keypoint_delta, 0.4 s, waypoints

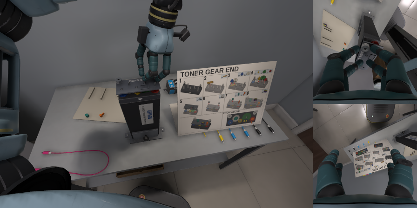R 319 98 162, 0 100 0, -97 0 25, 112, tips 19 -66 131, 19 66 131, -19 66 131, -19 -66 131. L -20 254 301, -23 97 -12, 47 0 -88, 21, tips 19 19 131, 19 -18 131, -19 -11 128, -19 11 128. Base. Camera 593, 0 79 61, 100 0 0

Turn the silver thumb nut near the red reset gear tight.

R500500500 L498497504521501490497501483t499500500i500499500m500491502r500508503 B500500500
